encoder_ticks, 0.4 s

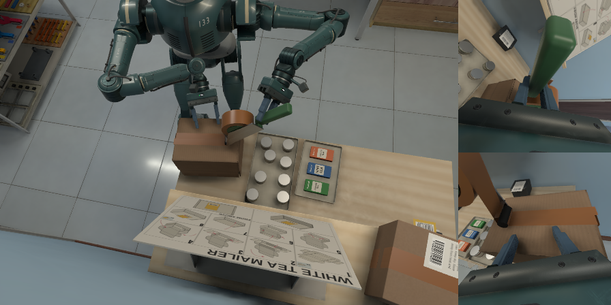R joints 91 8 -94 120 -147 97 99, 436 65 213, 82 17 -54, 20 -98 0, 70. L joints 83 83 -62 125 -101 42 77, 497 266 359, 82 -43 -38, 0 -66 75, 22. Torso joints 348. Base. Camera 947 227 1228, -36 -7 -93, -2 100 -7
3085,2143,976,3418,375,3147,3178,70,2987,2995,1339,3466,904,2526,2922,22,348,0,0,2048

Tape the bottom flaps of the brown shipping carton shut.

3081,2144,971,3410,384,3140,3172,70,2934,3086,1318,3408,1104,2403,2733,0,348,0,0,2048
